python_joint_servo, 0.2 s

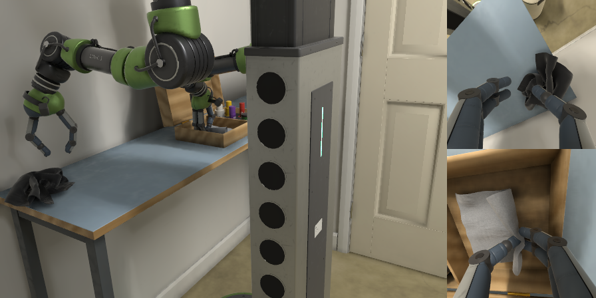R joints -10 -16 95 -45 -89 -75, 336 -270 32, 0 -10 -100, 0 100 -10, 0, tips 0 -9 144, 12 4 146, -12 5 145. L joints 1 -15 112 -27 -75 -129, 399 264 128, -6 -7 -100, 64 76 -9, 34, tips 0 26 146, 12 -25 147, -12 -25 147. Torso joints 780. Base. Camera -485 834 443, 53 -78 -33, -83 -55 -4
right.servo_j([-0.167, -0.285, 1.658, -0.783, -1.547, -1.316])
right.gripper.move(0.000)
right.move_thumb(0.000, -0.009, 0.144)
right.move_index(0.012, 0.004, 0.146)
right.move_middle(-0.012, 0.005, 0.145)
left.servo_j([0.014, -0.256, 1.957, -0.467, -1.303, -2.249])
left.gripper.move(0.034)
left.move_thumb(0.000, 0.026, 0.146)
left.move_index(0.012, -0.025, 0.147)
left.move_middle(-0.012, -0.025, 0.147)
torso.move(0.780)
base.move(0.000, 0.000, 0.000)

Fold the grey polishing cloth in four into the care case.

right.servo_j([-0.322, -0.263, 1.601, -0.930, -1.672, -1.196])
right.move_thumb(0.000, 0.009, 0.134)
right.move_index(0.012, -0.011, 0.139)
right.move_middle(-0.012, -0.009, 0.138)
